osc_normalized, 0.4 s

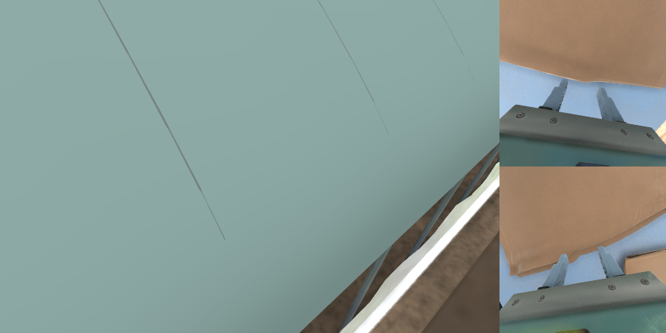R 476 10 75, 4 20 -98, 99 -16 0, 56. L 518 258 78, 1 0 -100, -99 17 -1, 56. Base. Camera 1158 -925 1065, -49 58 -66, 75 66 2

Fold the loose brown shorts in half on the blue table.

[0.009, 0.336, 0.003, -0.006, 0.009, 0.080, -0.01, -0.079, 0.357, -0.003, -0.006, -0.004, 0.101, -0.01, -0.034, -0.163, -0.091]
